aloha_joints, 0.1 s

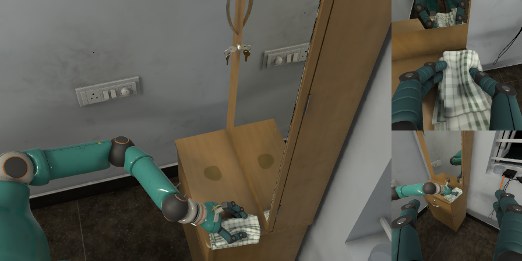R joints 63 82 50 142 98 -85 127, 425 -228 977, 78 53 -34, 56 -83 0, 126, tips 0 -75 146, 12 74 147, -12 74 147. L joints 103 39 -52 97 -156 80 -34, 722 4 692, 79 -13 -60, -22 -97 -8, 40, tips 0 29 146, 12 -25 147, -12 -30 147. Torso joints 171. Camera 427 -601 2019, 15 58 -80, 97 -26 0
[1.802, 0.682, -0.900, 1.696, -2.723, 1.403, -0.592, 0.31, 0.000, 0.029, 0.146, 0.012, -0.025, 0.147, -0.012, -0.030, 0.147, 1.097, 1.428, 0.880, 2.472, 1.718, -1.488, 2.212, 1.00, 0.000, -0.075, 0.146, 0.012, 0.074, 0.147, -0.012, 0.074, 0.147, 0.171]

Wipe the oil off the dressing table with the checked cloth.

[1.768, 0.756, -0.875, 1.750, -2.698, 1.414, -0.587, 0.18, 0.000, 0.014, 0.141, 0.012, -0.013, 0.144, -0.012, -0.021, 0.144, 1.097, 1.430, 0.878, 2.471, 1.718, -1.486, 2.213, 1.00, 0.000, -0.075, 0.146, 0.012, 0.074, 0.147, -0.012, 0.074, 0.147, 0.171]
